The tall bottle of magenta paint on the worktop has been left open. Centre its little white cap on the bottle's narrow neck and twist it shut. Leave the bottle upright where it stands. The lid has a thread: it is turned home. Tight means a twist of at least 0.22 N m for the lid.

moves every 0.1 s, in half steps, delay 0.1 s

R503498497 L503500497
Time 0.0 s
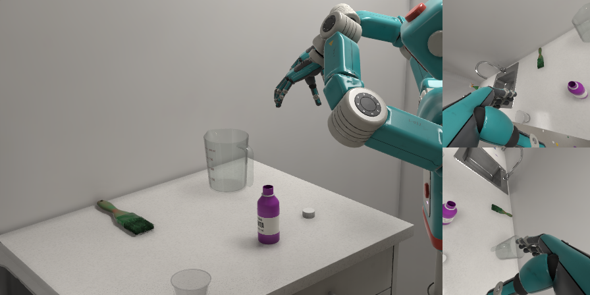C521 R552619668500600500401500512064t510492581i514569582m503570583r492570580l481569568e620599675 L538610595500600500599500488064t510508581i514431582m503430583r492430580l481431568e560604548

R504502499
R504518509500496500500
R504544526500492498500
R504576536501486496500e500548520
R506608536501478494500e501566522
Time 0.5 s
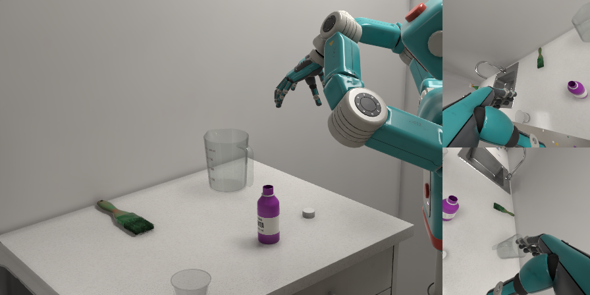C521 R552625672501600500400501508064t510492581i514569582m503570583r492570580l481569568e621603677 L539610595500600500599500488064t510508581i514431582m503430583r492430580l481431568e560604549

R505634521501468494500e496584521
R503650495499458494500e491598516
R501656465499450496500e485604505
R500648436498446500500e483602496
R500626416499444504500e479594486 L503498495
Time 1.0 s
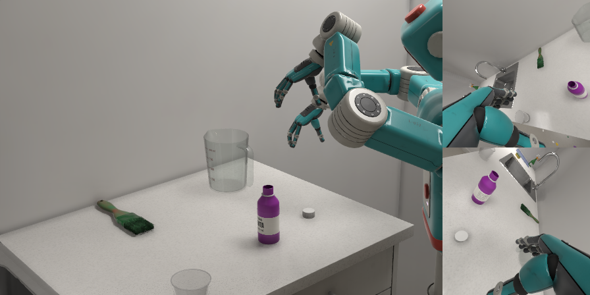C521 R551663672506600500404506472064t510492581i514569582m503570583r492570580l481569568e620627682 L538610595500600500599500488064t510508581i514431582m503430583r492430580l481431568e560604549

R499600410497448507500e477584480
R499572420498458509500e477566478
R500542443499472506500
R502518471
hold
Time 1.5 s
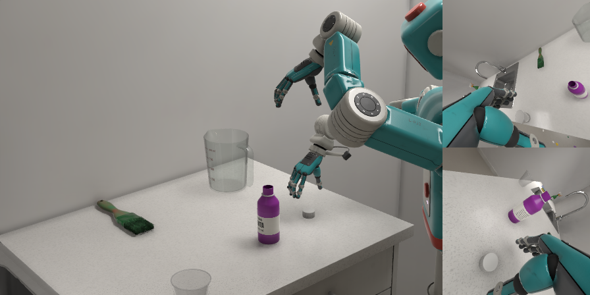C521 R550684653500600500421501439064t510492581i514569582m503570583r492570580l481569568e615645678 L538610595500600500599500488064t510508581i514431582m503430583r492430580l481431568e560604548

R504498499498500500500
hold
hold
L500508498506498501500
L497524503517496502500e494520483
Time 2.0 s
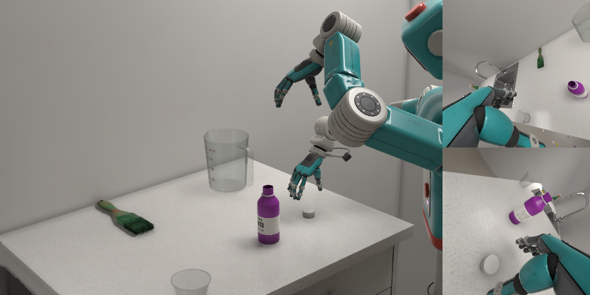C521 R550684653500600500421500438064t510492581i514569582m503570583r492570580l481569568e615646677 L538610595500600500599500488064t510508581i514431582m503430583r492430580l481431568e560604548

L488554509536490504500
L481588514559484506500
L477610517572480509500
L480616519575480508500
L484616520575480508500
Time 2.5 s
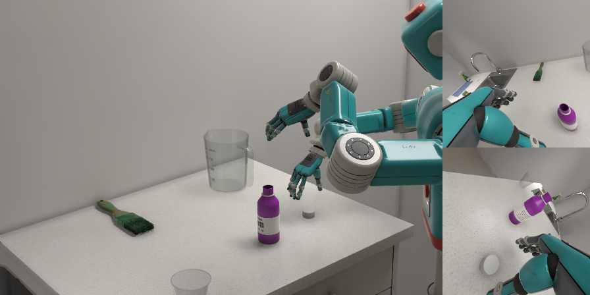C521 R550684653500600499421500438064t510492581i514569582m503570583r492570580l481569568e615646677 L533630600492589544600507503064t510508581i514431582m503430583r492430580l481431568e557621539

L486614521574482508500
L490610519569482507500
L491606516565482508500e560612495
L493596516559484508500
L495584513550486505500
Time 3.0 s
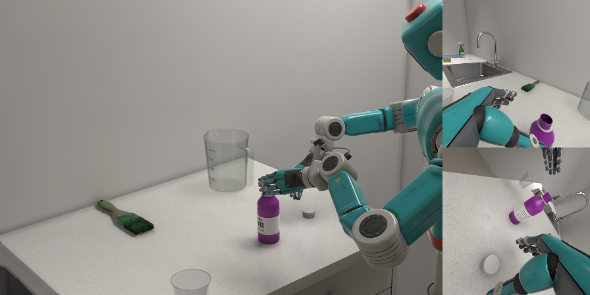C521 R550684653500600499421500438064t510492581i514569582m503570583r492570580l481569568e615646678 L529659607477545586597505524064t510508581i514431582m503430583r492430580l481431568e568654532

L498564511538490504500
L501542506525494503500
L502522500513496503500
L502508498
hold
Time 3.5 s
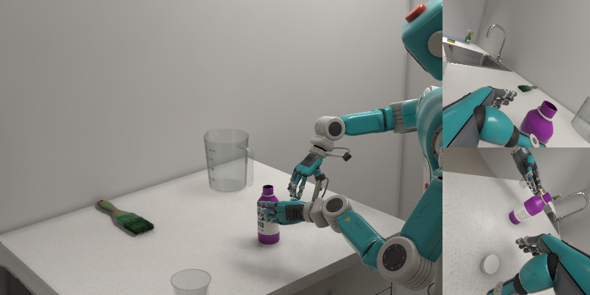C521 R550684653500600499421500438064t510492581i514569582m503570583r492570580l481569568e615646678 L528671610470521593595500531064t510508581i514431582m503430583r492430580l481431568e582670537

hold
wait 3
L503498495
hold
L503498495
hold
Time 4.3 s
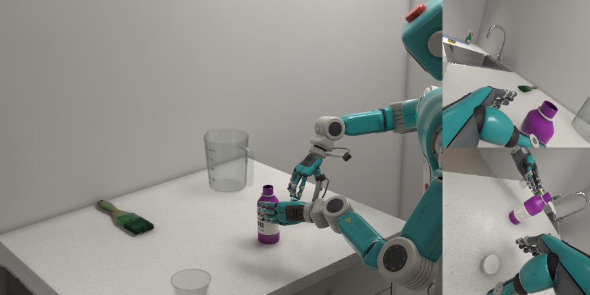C521 R550684653500600499421500438064t510492581i514569582m503570583r492570580l481569568e615646677 L528671609470521593595500531064t510508581i514431582m503430583r492430580l481431568e582670537

hold
R503500497t500501500i500499500m500499500r500499500l500499500 L502498500
R503508497t500505501i500495501m500495500r500495500l500497502 L500500502
R503518497t500506501i500494501 L499504506
R503530495t500507500i500494500m500495500r500495500 L497510515502500500500
R503538495502500502500t500505500i500496500m500495500r500495500l500497501 L495514522
R503538497t500504500i500496500m500495500r500495500l500496502 L493516524
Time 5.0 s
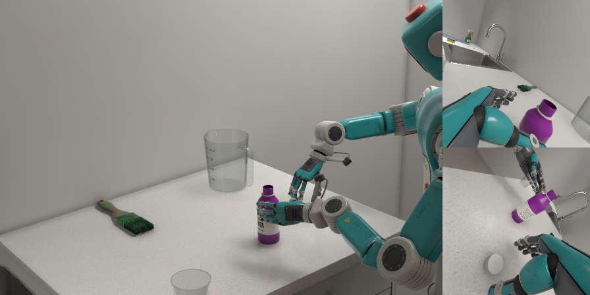C521 R551688652500600499421500438056t510498582i514563583m503565583r492565580l481566569e615648677 L528672611470520593595500531064t510508581i514431582m503430583r492430580l481431568e582670539

R503532497t500505500i500495500m500495500r500495500 L493518526e492500530
R502522498t500505500m500495500r500495500l500494502 L493518524e493500532
R502514498t500505500i500496500m500495500r500495500 L493518524
Rt500505500i500496500m500495500r500495500 L495518524
Rt500505500i500495500m500495500r500495500l500494500 L495516524
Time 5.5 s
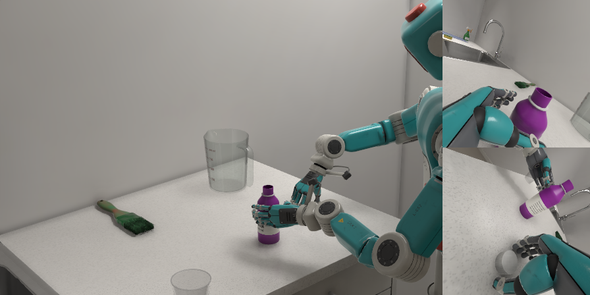C521 R550696652500600500421500438042t510505582i514557583m503557583r492557580l481559572e615651675 L525677619470520593595500531064t510508581i514431582m503430583r492430580l481431568e582672547

Rt500504500m500495500r500495500 L494514520
Rt500504500i500495500m500495500r500495500l500495500 L495512515
Rt500504500i500495500m500495500r500495500l500495500 L498508509
Rt500504500i500495500m500495500r500495500l500495500 L501504504
Rt500504500i500494500m500495500r500495500l500495500
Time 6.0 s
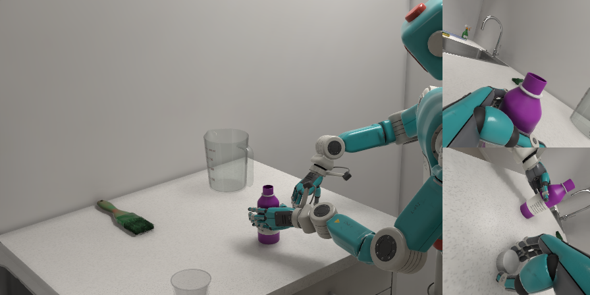C521 R551696652500600500421500438029t510511582i514550583m503550583r492550580l481551572e615652675 L523681624470520593595500531064t510508581i514431582m503430583r492430580l481431568e582672554

Rt500499500i500499500m500495500r500495500l500495500
Rt500502500i500498500m500499500r500495500l500495500
Rt501511498i500495499m500499499r500496500 L502498498
Rt502520495i500490498m500497499
Rt502524492i500488496m500495498
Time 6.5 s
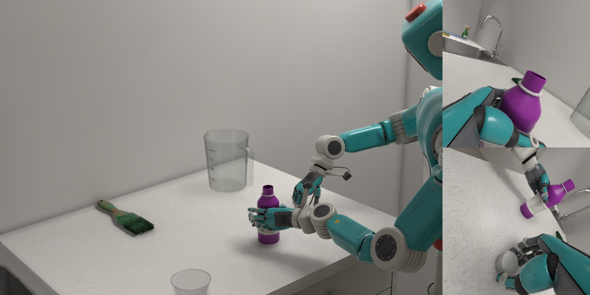C521 R551696652500600500421500438026t510512582i514547583m503547583r492543580l481544572e615652675 L523681624470520593595500531064t510508581i514431582m503430583r492430580l481431568e583672555

Rt502521493i499487496m500494498
Rt501521493i499485495m500491497r500498500l501498500
hold
Rm501491497
R505498497
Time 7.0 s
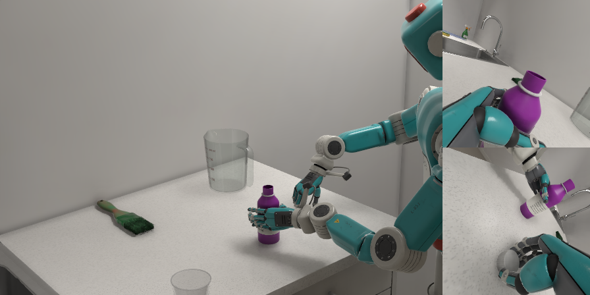C521 R551696652500600500421500438023t510515582i515548583m502547583r492540580l482542572e615652675 L523681624470520593595500531064t510508581i514431582m503430583r492430580l481431568e582672555

hold
hold
hold
R503482495500496500500t503522492 Lt500495501i500505501m500505500r500505500l500503502
R501460494500490500500
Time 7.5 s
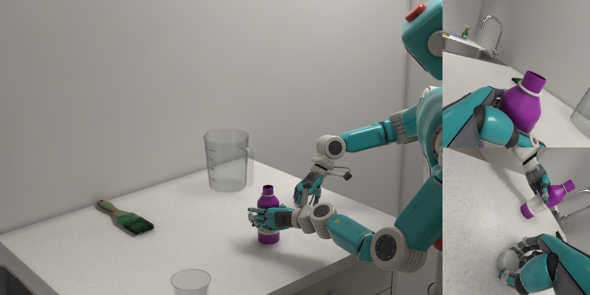C521 R551696652500600500421500438023t509515582i515547583m502547583r492540580l482541572e615651675 L523681624470520593595500531064t510508581i514431582m503430583r492430580l481431568e583672555

R495428489500482500500 Lt500494500i500506500m500505500r500505500l500504502
R487400480500474500500 Lt500495500i500504500m500505500r500505500l500504502
R476394464501470504500 Lt500496500i500504500m500505500r500505500
R465400452504470507500 Lt500495500i500505500m500505500r500505500l500502501
R456412438506470509500 Lt500495500m500505500r500505500l500504501
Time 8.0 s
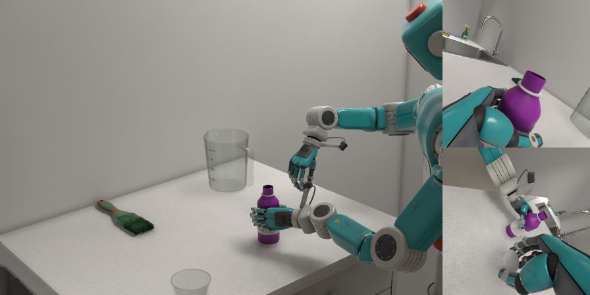C521 R547674647498600501436499423023t510515582i515547583m502547583r492540580l482541572e609647676 L523681625470520593595500531051t510499582i514439583m503439583r492439580l481437571e582672555

R447426428506470509500 Lt500495500i500504500m500505500r500505500l500504501
R439444419506470509500 Lt500495500i500504500m500505500r500505500l500504501
R436460416506472511500 Lt499500500i500504500m500505500r500501500l500507501
R444480424504478509500 Lt500501500i500504500m500505500
R456496440503486505500 Li500505500m499500500r500499500l500501500
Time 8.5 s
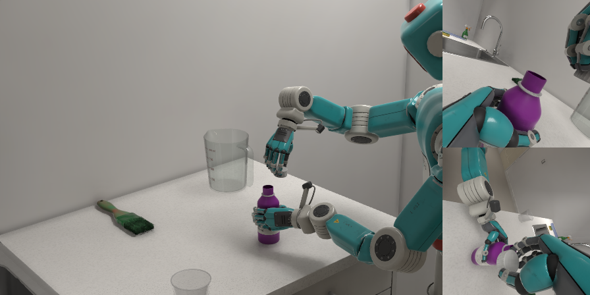C521 R530659628489599505458500409023t510515582i515547583m502547583r492540580l482541572e585646664 L523681624470520593595500531042t510497582i514445583m503445583r492443580l481443572e583672555

R475510462 Li500505500m500499500
R490514482500498502500 Li500501500m500501500r500501500
R498510492 Lt500489500i500504499m500504499l500501500
Lt501479499i500509499m500506499r500502500
Lt501473496i500513497m500508498r500503500l500502500
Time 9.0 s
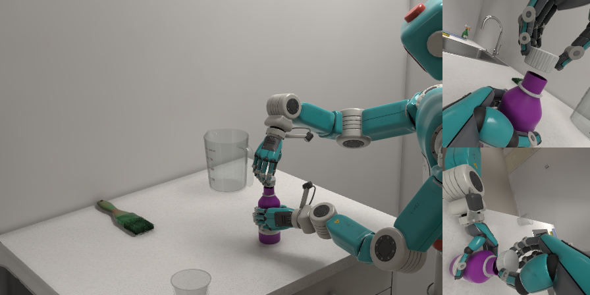C521 R525661621487599506463500407023t510515582i515547583m502547583r492540580l482541572e578645656 L523681624470520593595500531040t510497582i514447583m502446583r492443580l481443572e583672555

Lt501476496l500503501
Ri498484495m501490496 Lt501477496i499515497m500510498r500504500l501504501
hold
hold
R504500499
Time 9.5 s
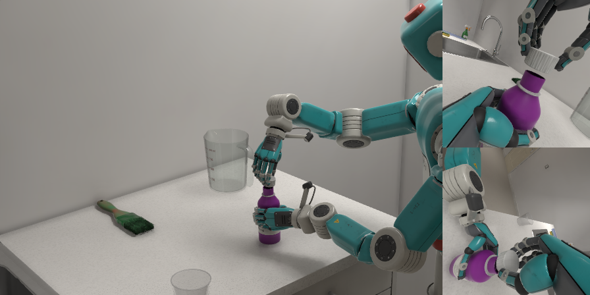C521 R525661621487599505463500407023t511514582i513547583m503547582r492540580l482541572e578646656 L523681624470520593595500531037t511494582i513448582m502447583r492444580l481444572e583672555

R504504501i500485496m500491497
R505508503
R505508503
R502506502
R500504500
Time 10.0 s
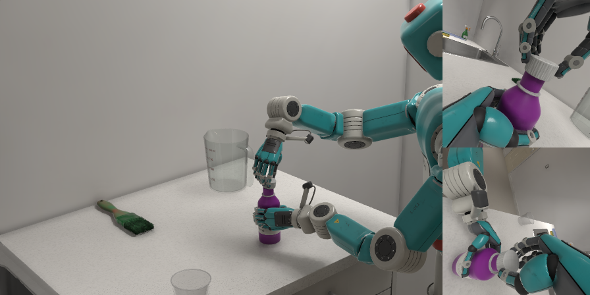C521 R525663622487599505463500407023t511515582i514547583m502547582r492540580l482541572e579646657 L523681624470520593595500531037t511494582i513448582m502447583r492444580l481444572e583672555

R500504498500500498500
R500504498499500496500 Lt500477496i500514498l500502500
R500506500496500493500t500522492i499484495m501491497
R500508500495500487500
R502498498500500500500 Lt499478496m501509498l501503501
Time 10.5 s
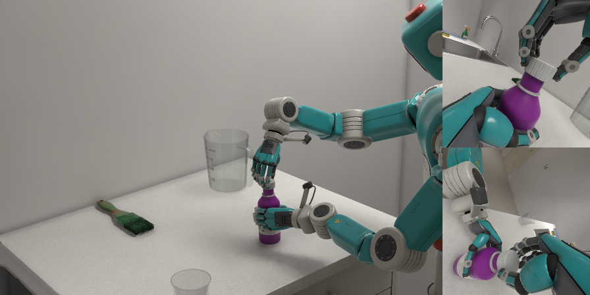C521 R524664622491600503463500407023t511514582i514547583m502546582r492540580l482541572e578646656 L523681624470520593595500531037t510494582i513448583m502447583r492444580l481444572e583672555

R503498497
hold
hold
Lt499477496m500508498l500502500
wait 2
R503498497502500502500
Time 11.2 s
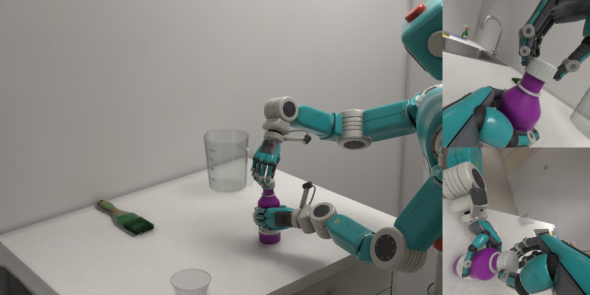C521 R524663622490599503463500407023t510514582i514547583m502546582r492540580l482541572e578646656 L523681625470520593595500531037t510494582i513448583m502448583r492444580l481444572e583672555

R503496497503500503500
R503496497503500505500
R503496495
R503496495503500503500
R503498495500500502500
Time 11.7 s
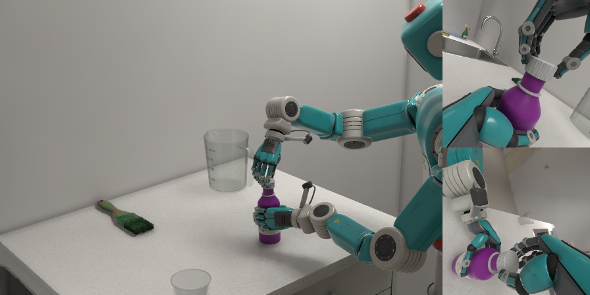C521 R524663622487599505463500407023t509514582i514547583m502546583r492540580l482541572e579646657 L523681625470520593595500531037t510494582i513448583m502448583r492444580l481444572e583672555

R503498497
hold
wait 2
R505498497
R509498496
R509500496
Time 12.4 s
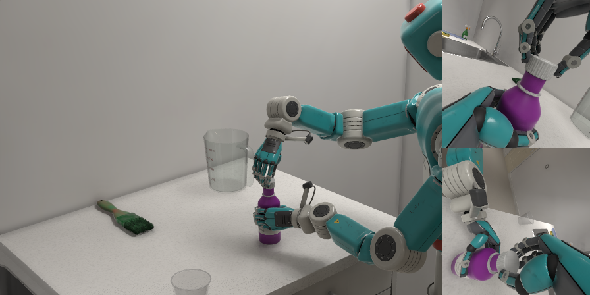C521 R525663622487599505463500407023t509514582i514547583m502546583r492540580l482541572e579646657 L523681624470520593595500531037t510494582i513448583m502448583r492444580l481444572e583672555

R505502497
R502502498
R500502498
R498502498500500498500
R498502498499500496500
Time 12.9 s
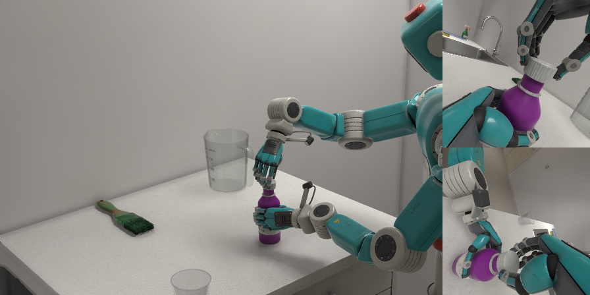C521 R525663622487599505463500407023t509514582i514547583m502546583r492540580l482541572e579647657 L523681624470520593595500531037t510494582i513448583m502448583r492444580l481444572e583672555

R500504498498500490500
R502504498495500485500
R502506498495500485500
R502506500495500489500
R502504498496500493500
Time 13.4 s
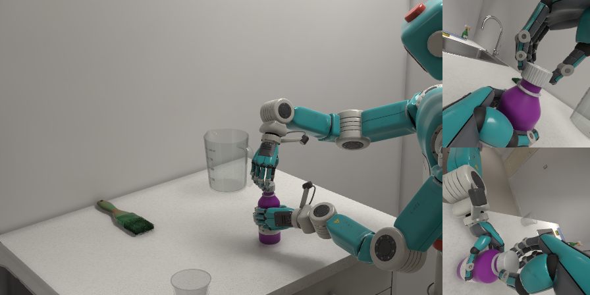C521 R525665622498600502463501407023t509514582i514547583m502546583r492540580l482541572e577646655 L523681624470520593595500531037t510494582i513448583m502448583r492444580l481444572e583672555

R503502497
R503500497
hold
hold
R502500498500514500500t503526490
R502500498500532500500t503528489i499483495m501490496
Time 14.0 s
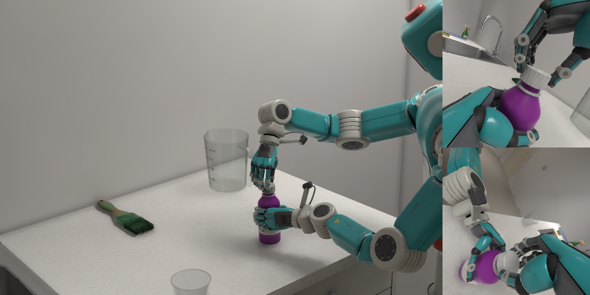C521 R524666622500600500462500408023t509514582i514547583m502546583r492540580l482541572e577646654 L523681624470520593595500531037t510494582i513448583m502448583r492444580l481444572e583672555

R502500500502562500500t504528489
R502502500502588500500
R503502497500600500500
R502500498500604500500
R502500498500604500500
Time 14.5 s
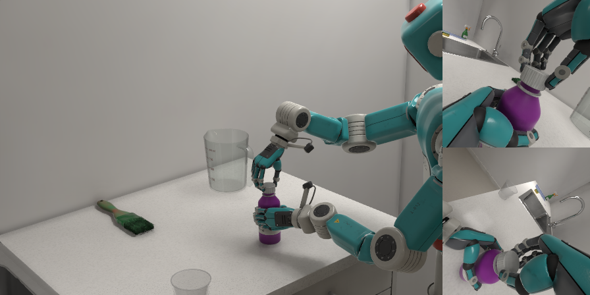C521 R524666622501600500412501453023t509514582i512547583m503546582r492540580l482541572e581649657 L523681625470520593595500531037t509494582i513448583m502448583r492444580l481443572e583672555

R502500498500604502500
R502502498500604502500 Lt501477496l501503500
R502500500500602500500
R502500500500590500500
R502500500502576500500
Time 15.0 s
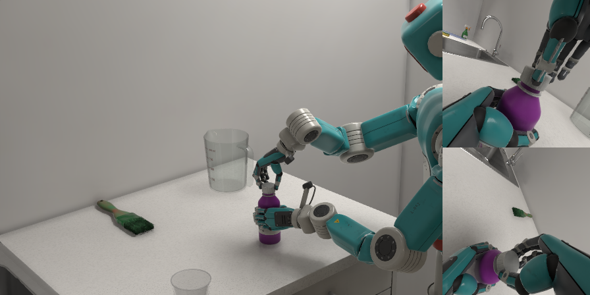C521 R524666622500600500410501544023t509514582i512547583m503546582r492540580l482541572e577652649 L523681625470520593595500531037t510494582i514449583m502448583r492444580l482444572e582672555

R503500495500570500500e471460480 Lr500503499l500504501
R505502495500576498500
R504502501500586498500
R503500505500576500500e473420479
R503498503500552502500e483448477 Li500513498l500502500
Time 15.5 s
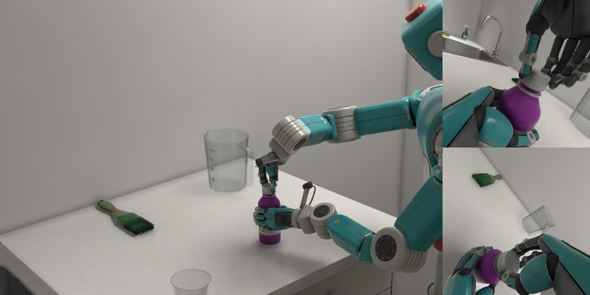C521 R524666622501600500460501592023t509514582i512547583m503546582r492540580l482541572e569638643 L523681624470520593595500531037t510495582i513449583m502448583r492445580l481444572e583672555

R504498501500528502500
hold
hold
R504500499500498500500t504525491i501485495m500492498 Ll500504501
R503500497500496500500t501511498i501494499m500497499
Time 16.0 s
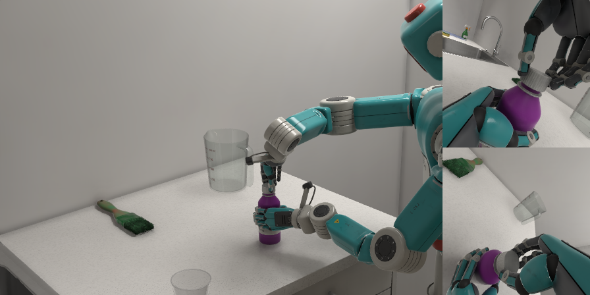C521 R524666622500600500477500597023t509514582i512547583m503546582r492540580l482541572e567632640 L523681624470520593595500531037t510495582i514449583m502448583r492445580l481444572e583672555

R503500497500494500500t500499500i500501500m500501500r500501500l500501500e500490502
R504500499500494500500t500497500i499503500m500503500r500503500l500503500e498488500 Ll500503500
R502500502500494500500t500496500i499505500m500505500r500505500l500505500e501488504
R502500500500490500500t500490499i499510499m500511500r500514500l500514500e501492504
R504498499500480500500t500492499i501507499m500507500e502494510
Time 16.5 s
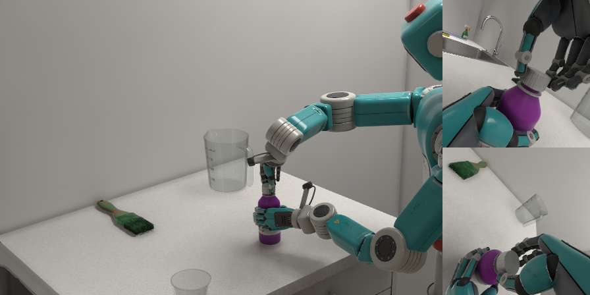C521 R524666622500600500472500596031t509510582i512551583m503550582r492543580l482545572e567630641 L523681624470520593595500531037t510495582i514449583m502448583r492445580l481444572e583672555

R504498499500468500500t501496500i501504500r500511500
R504498499500442500500
R502498500500416500500l500502500
R502498500500402500500t500501500i501499500l500502500
R504498499500400500500t500501500e531492559
